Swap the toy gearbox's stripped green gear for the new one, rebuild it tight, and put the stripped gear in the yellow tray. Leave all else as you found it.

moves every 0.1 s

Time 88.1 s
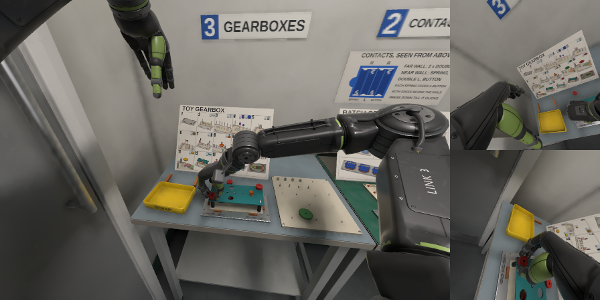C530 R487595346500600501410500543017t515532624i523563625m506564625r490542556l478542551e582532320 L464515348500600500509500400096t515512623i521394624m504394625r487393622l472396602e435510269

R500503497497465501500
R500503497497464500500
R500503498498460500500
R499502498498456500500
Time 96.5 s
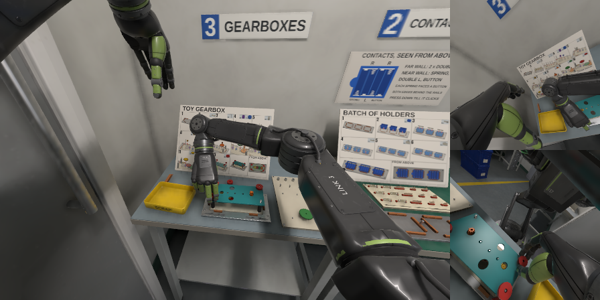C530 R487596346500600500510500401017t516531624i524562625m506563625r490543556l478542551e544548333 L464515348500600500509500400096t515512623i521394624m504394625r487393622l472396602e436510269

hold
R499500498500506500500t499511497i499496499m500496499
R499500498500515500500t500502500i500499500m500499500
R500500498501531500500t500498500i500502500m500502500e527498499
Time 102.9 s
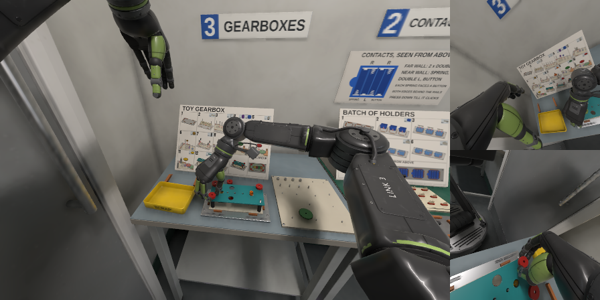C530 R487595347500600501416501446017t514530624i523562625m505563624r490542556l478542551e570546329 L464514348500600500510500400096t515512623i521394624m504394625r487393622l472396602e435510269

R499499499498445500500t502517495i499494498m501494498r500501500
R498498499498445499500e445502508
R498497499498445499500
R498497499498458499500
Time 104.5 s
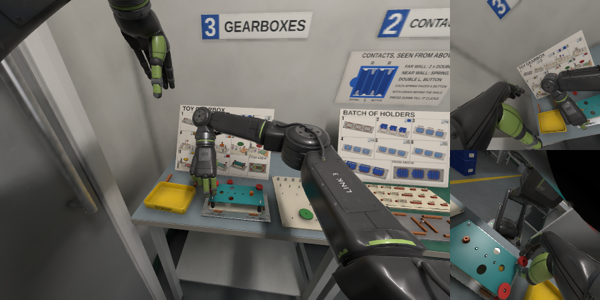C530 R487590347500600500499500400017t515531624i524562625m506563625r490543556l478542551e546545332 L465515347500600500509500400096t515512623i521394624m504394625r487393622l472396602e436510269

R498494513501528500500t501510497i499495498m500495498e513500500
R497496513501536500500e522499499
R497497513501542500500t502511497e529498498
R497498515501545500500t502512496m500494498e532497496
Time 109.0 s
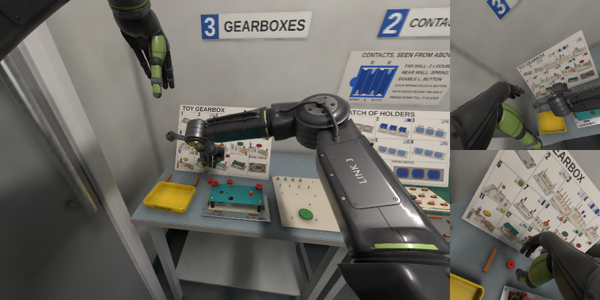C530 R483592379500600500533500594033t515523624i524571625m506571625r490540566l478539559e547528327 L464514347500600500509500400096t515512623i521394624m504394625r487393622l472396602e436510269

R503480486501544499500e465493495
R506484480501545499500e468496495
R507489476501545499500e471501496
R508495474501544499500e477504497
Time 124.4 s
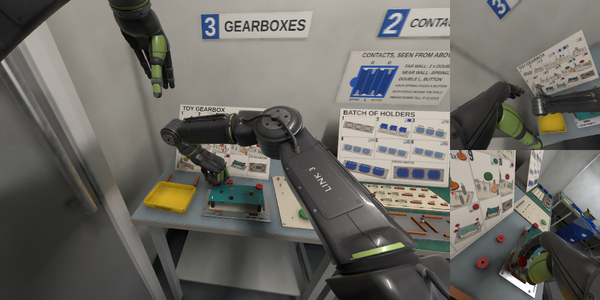C530 R489596362500600500600500496020t516529625i524564625m506564625r490541566l478539560e528534327 L465514348500600500509500400096t515512623i521394624m504394625r487393622l472396602e436510269

R500499499500479500500t500510497i499497499m500497498r500500498l501500498
R500499498499468500500t501517495i499494498m499494497r500500497
R501499499499458501500t501517495i499493498m500493497l501500497
R501499499499452501500t500511497i499494498m500494498r500500497e532484498
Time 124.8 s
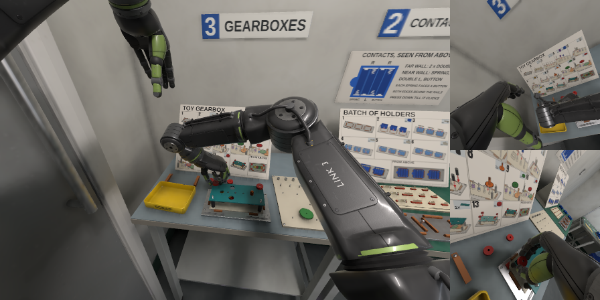C530 R489596362500600500595500532017t516531624i524563625m506564625r490540564l479539558e535529327 L465514347500600500509500400096t515512623i521394624m504394625r487393622l472396602e437509269

R501500499499450500500t499512496r500500497l500500498
R501500499499450500500t499514496i499494498m500493498r500500497l500500498
R501500499499450501500t499517495i499493498r500500497l500500498e545497498
R501501499499449501500l500501498
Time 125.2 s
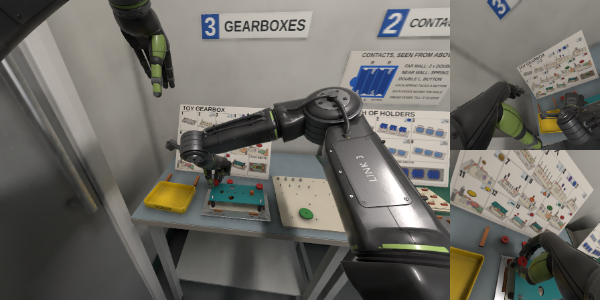C530 R489595362500600500538500593017t516530624i523562625m506563625r490540560l479540555e552524326 L465514348500600500509500400096t515512623i521394624m504394625r487393622l472396602e436509269

R501502499498449500500r500501497l500501498
R500502499498449500500t499517494m500493497l500501498e547513495
R500502499498451501500
R500503498498453501500r499501499l500501498
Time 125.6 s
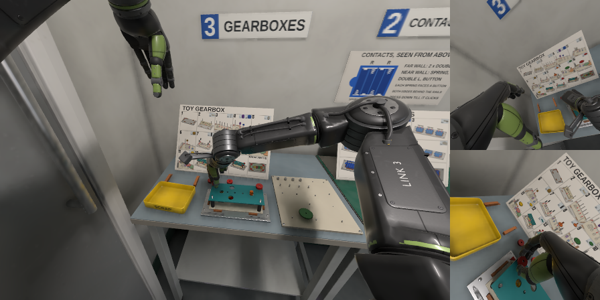C530 R489595362500600500463500593017t516531624i523563625m506563624r490541557l478541552e572529324 L464514348500600500509500400096t515512623i521394624m504394625r487393622l472396602e436510269

R500503498498457501500e526516496
R500503498498461501500
R500503498498463500500t500516495r500501499
R499503498498463500500e506529506
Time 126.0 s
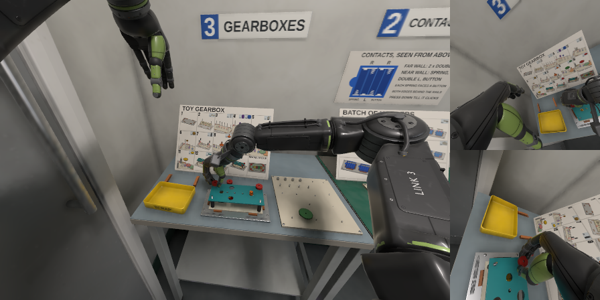C530 R489595362500600501416500555017t515531624i523562625m506563624r490542556l478542551e580536323 L464514348500600500510500400096t515512623i521394624m504394625r487393622l472396602e435510269

R499503498498462501500e502538509
R499502499498460500500e493543512
R500502499498455500500
R500502499497451500500
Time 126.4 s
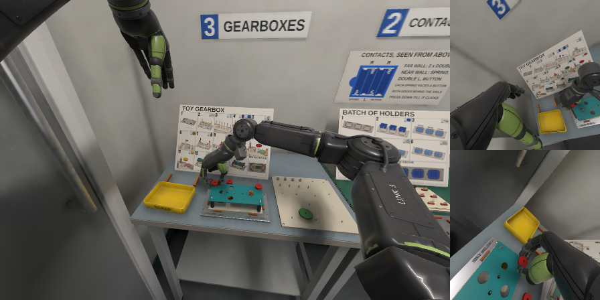C530 R489595362500600502400500497017t515531624i523562625m506563624r490543556l478542551e577551327 L464514348500600500509500400096t515512623i521394624m504394625r487393622l472396602e435510269

R499501499497449500500
R499501499497449500500
R499500499498449500500e447501511
R499499499498455500500
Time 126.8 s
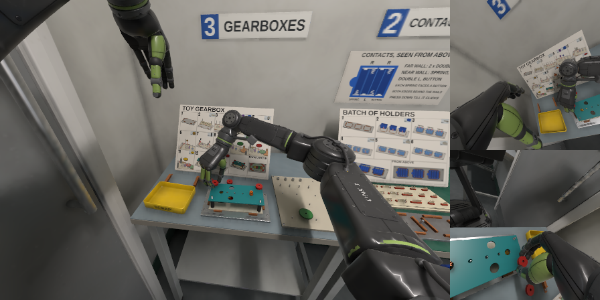C530 R489595362500600501423500437017t516531624i524562625m506563624r490543556l478542551e559554333 L464514348500600500509500400096t515512623i521394624m504394625r487393622l472396602e436510269

R499499499498474500500
hold
R499500498499499499500
hold
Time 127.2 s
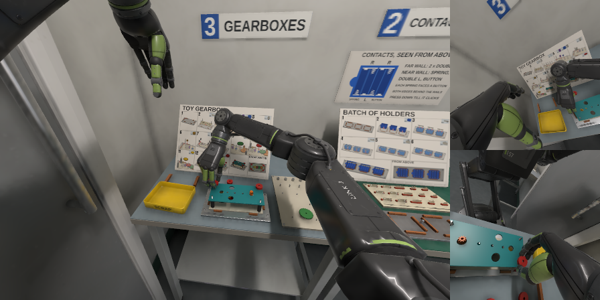C530 R489595362499600500447500415017t516531624i524563625m507563624r490543556l478542551e551554333 L464514348500600500509500400096t515512623i521394624m504394625r487393622l472396602e436510269

Rt499515495i499494498m499494498
R499500498500502500500t499510497i499496499m500496499
R499500498500508500500t500502500i500499500m500499500
R499500498500518500500t500499500i500502500m501502500e520500498
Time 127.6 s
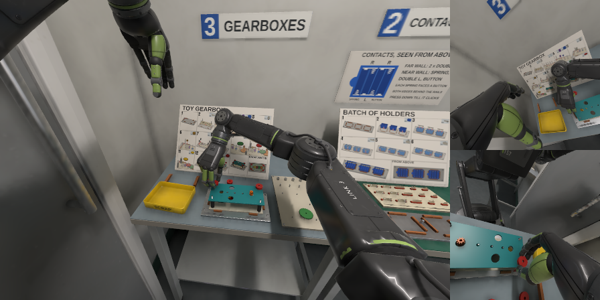C530 R489595362500600500443500418018t516530624i524563625m506563625r490543556l478542551e553554333 L464514348500600500509500400096t515512623i521394624m504394625r487393622l472396602e436510269

R499501498501535499500t500497500i500504500m500504500
R499501498501549499500t500497500i500504500m500504500e550497490
R500499498501554500500
R500499498501553500500
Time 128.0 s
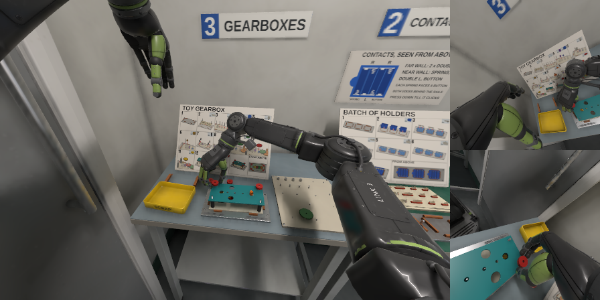C530 R489595362501600501405501468025t516526624i524566625m507567625r490543556l478542551e571552330 L464514348500600500509500400096t515512623i521394624m504394625r487393622l472396602e436510269

R499499498501547501500i500502501e532485486
R498498498501543501500t500499500m500501500r500498502l500499501
R499498499501541500500i500501500
R500498499501540500500t500499500r500498503l500499501e505483494
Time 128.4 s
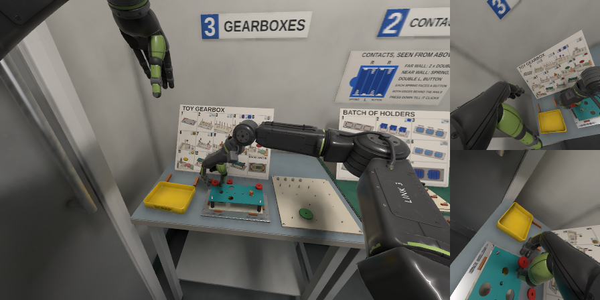C530 R489595362501600500406500533028t516526624i524568626m507568625r490541557l478541551e581546325 L464514348500600500509500400096t515512623i521394624m504394625r487393622l472396602e436510269

R500498500501540500500i500501500r500500505l501499505
R500498500501541500500m500501501r500500505l501499504e491480499
R500498500501542500500r500500503
R499497499502544500500r500500502l500500502
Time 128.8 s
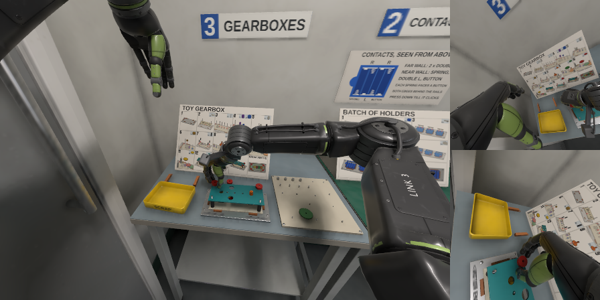C530 R489595362500600500441500581029t516525624i524569625m507569625r490540563l479539556e578538324 L464514348500600500509500400096t515512623i521394624m504394625r487393622l472396602e436510269

R499498499502549499500r500500502e466484508
R500498500501553499500t499499500r500500502l500500502
R499497500502555499500r500500502l500500502e450486508
R499497499502555499500r500500502
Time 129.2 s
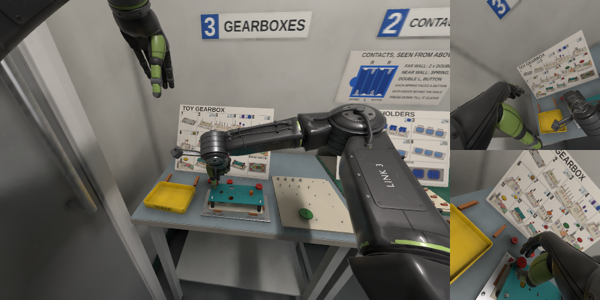C530 R489595362499600500513500599030t515524624i524569625m507569626r490540565l478539558e561532328 L464514348500600500509500400096t515512623i521394624m504394625r487393622l472396602e436510269

R499497499501555499500e448496504
R500498498501555499500l501500501
R500499498501555499500e451500498
R499500498500555499500e452498494
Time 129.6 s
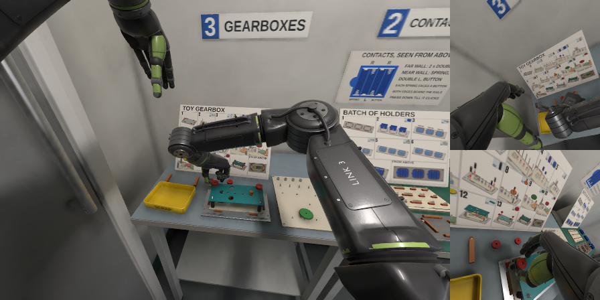C530 R489595362499600501582500558030t515524624i524569625m507569626r490540566l479539559e540531328 L464514348500600500509500400096t515512623i521394624m504394625r487393622l472396602e436510269

R498499498500555499500e458504494
R498499497501551500500
R499500498501532500500
hold
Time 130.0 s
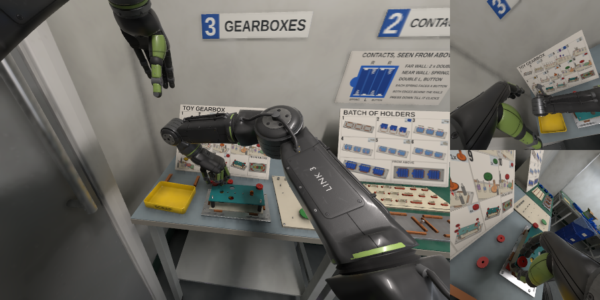C530 R489595362500600500600500495030t515524624i524569625m507569626r490540566l479539559e527534327 L465514348500600500509500400096t515512623i521394624m504394625r487393622l472396602e437509269

hold
hold
Rt500505500i500495500m500494500
hold
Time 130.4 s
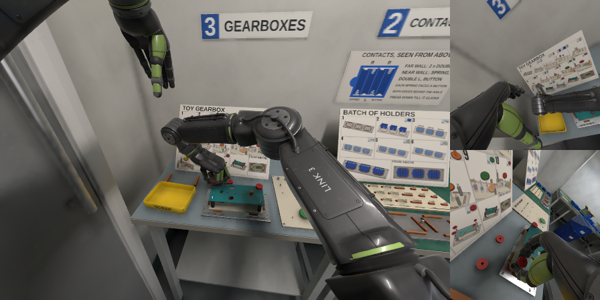C530 R489595362500600500600500491028t515525624i524568626m507568626r490540566l479539559e527534327 L465514347500600500509500400096t515512623i521394624m504394625r487393622l472396602e436509269

R500499498500499500500t500505500i500494500m500494500
R500499498500497500500t500505500i500496500m500499500
R500499499500494500500t501504499i500498499m500497499r500500499
R500499499500489500500t501508497i499497498m499495497r500500497l500500498
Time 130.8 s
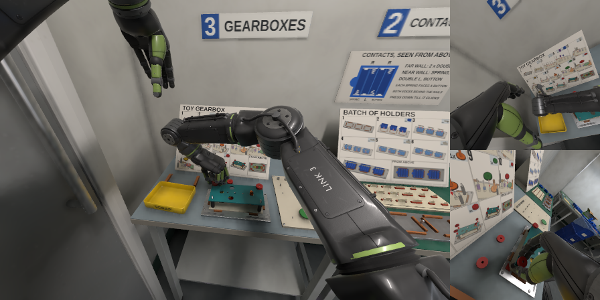C530 R489595362500600500600500496020t515529625i524563626m507564626r490540566l479539559e528534327 L465514348500600500509500400096t515512623i521394624m504394625r487393622l472396602e436509269

R500499499500479500500t501512496i499495498m499493497e508489498
R500499499499468500500r500500497l501500497
R501499498499459500500t500512497i499494499r500500497
R501499498499452500500t499513497m500494498r500500497l501500498
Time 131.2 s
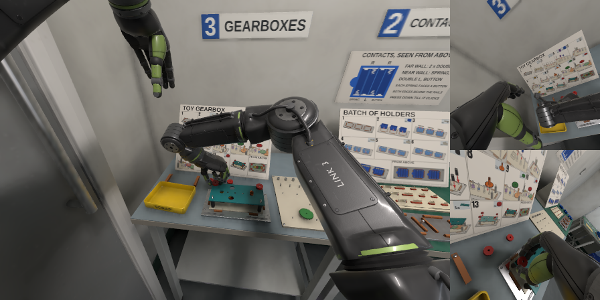C530 R489596362500600500595500532017t516530624i524562625m506563625r490540563l479539557e535529327 L465514347500600500509500400096t515512623i521394624m504394625r487393622l472396602e436510269

R501499498499449500500t499514496i499494498m500494498r500500497l500500498e537489499
R501500499499449500500t499516495i499493497m500493497r500500497l500500498
R501501499498450500500t499517494i499492497m500492497l500500498e545497498
R501501498498450501500i499493498r500501497l500501498
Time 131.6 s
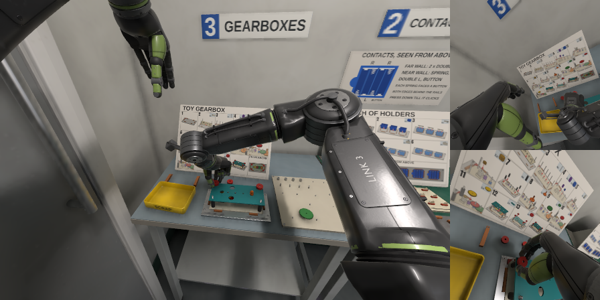C530 R489595362500600500537500593017t516531624i524562625m506562625r490540559l479540554e552525326 L465514348500600500509500400096t515512623i521394624m504394625r487393622l472396602e436510269

R501501498498449501500l500501498e550507495
R501502498498449501500t498516495
R501502498499451500500
R501503498498453500500i499492498r499501499l500501499e535516494
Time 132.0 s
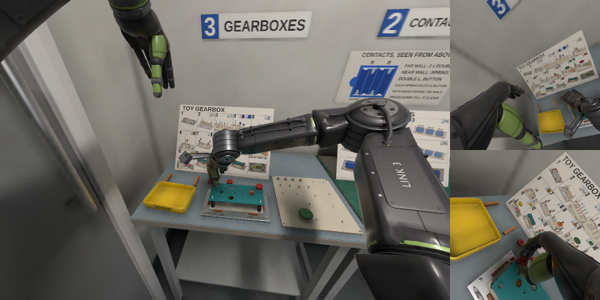C530 R489595362500600500472500596016t516531624i524562625m506563625r490541557l479541552e572530324 L464514348500600500509500400096t515512623i521394624m504394625r487393622l472396602e436510269

R500503498498456501500
R500503499498461501500
R500503498498463500500r500502499
R500503498498462500500e507528505
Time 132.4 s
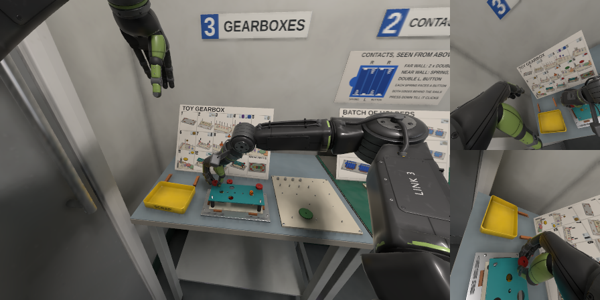C530 R489594362500600501416500555016t514531624i524561625m506563625r490542556l478542551e580536323 L464514348500600500509500400096t515512623i521394624m504394625r487393622l472396602e436510269

R500503499498462501500e501536509
R500502499497460500500e494541511
R500502499497456500500
R500502499497452500500
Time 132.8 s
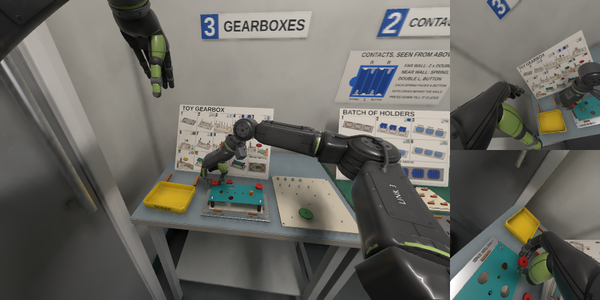C530 R489594362500600501400500498017t514530624i524561625m506563625r490543556l478542551e577551327 L464514348500600500509500400096t515512623i521394624m504394625r487393622l472396602e436510269

R499501499498449500500
R499501500498449500500
R499500500498449500500e447504511
R499500499498455500500
